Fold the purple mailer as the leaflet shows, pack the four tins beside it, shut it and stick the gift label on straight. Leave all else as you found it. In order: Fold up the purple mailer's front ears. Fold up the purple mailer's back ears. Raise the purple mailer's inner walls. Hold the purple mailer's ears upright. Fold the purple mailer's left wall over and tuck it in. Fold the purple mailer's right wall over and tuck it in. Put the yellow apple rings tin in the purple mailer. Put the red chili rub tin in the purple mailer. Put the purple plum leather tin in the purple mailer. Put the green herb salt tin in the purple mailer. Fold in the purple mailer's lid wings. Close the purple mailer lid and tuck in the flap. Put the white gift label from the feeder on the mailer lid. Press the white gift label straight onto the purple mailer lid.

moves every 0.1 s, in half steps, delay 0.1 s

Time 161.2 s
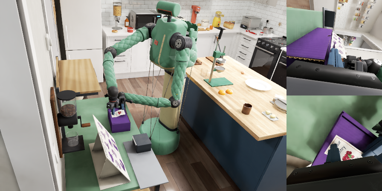C530 R457775637500600500549500587000e439684757 L477771649513501401491400497000e596778706

L501492503499500502508
L501492503
R502510501 L499490502e489496492
hold
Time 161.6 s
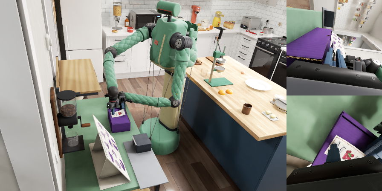C530 R457775637499600500549500587000e440685757 L477770649513501401492400498012e596778706

L501496503
L500498513
L497496530
L494496554e481516558
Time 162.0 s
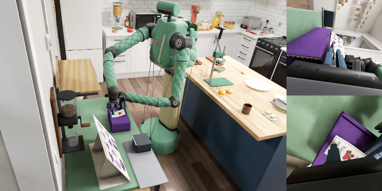C530 R457775636499600501549500587000e440684756 L477769650513501401492400498012e596777706

L490496570e478520576
L491496563e479514557
L495496543500500500500e484506526
L499496520
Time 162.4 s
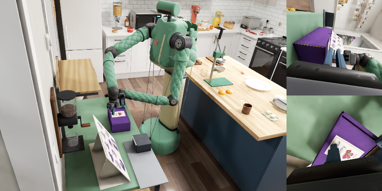C530 R457775636499600501549500587000e441685756 L475769662513501401492400498012e594781718

hold
hold
hold
R501498503
